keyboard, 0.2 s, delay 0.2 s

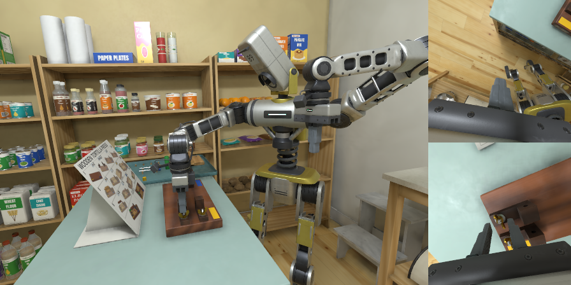R -118 348 677, 0 100 0, -10 0 99, 32. L 272 152 601, 0 100 0, -45 0 89, 0. Base. Camera 439, -1 20 98, 100 4 0

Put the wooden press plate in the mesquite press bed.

R> a13 r21 w29 i1 q6 l3
